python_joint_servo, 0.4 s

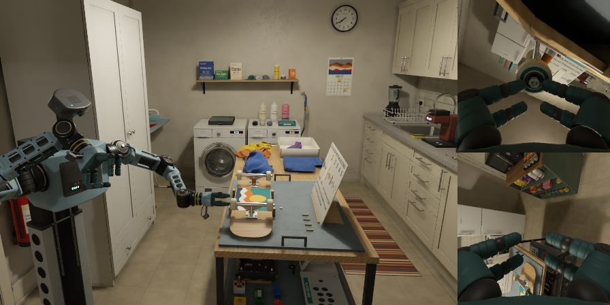R joints 111 59 -74 115 -109 87 33, 540 -228 392, 79 0 -61, -57 -36 -74, 30, tips 19 -23 109, 19 23 109, -19 23 109, -19 -23 109. L joints 36 60 -60 105 -35 -64 41, 619 370 124, 92 38 0, -34 82 -47, 19, tips 19 18 109, 19 -18 109, -19 -17 109, -19 17 109. Torso joints 690. Base. Camera 1279 -896 738, -45 85 -26, 89 46 -1
right.servo_j([1.941, 1.035, -1.285, 2.007, -1.895, 1.512, 0.569])
right.gripper.move(0.030)
right.move_thumb(0.019, -0.023, 0.109)
right.move_index(0.019, 0.023, 0.109)
right.move_middle(-0.019, 0.023, 0.109)
right.move_ring(-0.019, -0.023, 0.109)
left.servo_j([0.622, 1.045, -1.041, 1.833, -0.604, -1.116, 0.708])
left.gripper.move(0.019)
left.move_thumb(0.019, 0.018, 0.109)
left.move_index(0.019, -0.018, 0.109)
left.move_middle(-0.019, -0.017, 0.109)
left.move_ring(-0.019, 0.017, 0.109)
torso.move(0.690)
base.move(0.000, 0.000, 0.000)

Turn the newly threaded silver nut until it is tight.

right.servo_j([1.940, 1.036, -1.285, 2.008, -1.897, 1.511, 0.570])
right.move_thumb(0.019, -0.023, 0.108)
right.move_middle(-0.019, 0.023, 0.110)
left.servo_j([0.535, 1.037, -0.959, 1.822, -0.649, -1.086, 1.254])
left.gripper.move(0.018)
left.move_thumb(0.019, 0.017, 0.109)
left.move_index(0.019, -0.017, 0.109)
left.move_middle(-0.019, -0.016, 0.108)
left.move_ring(-0.019, 0.017, 0.108)
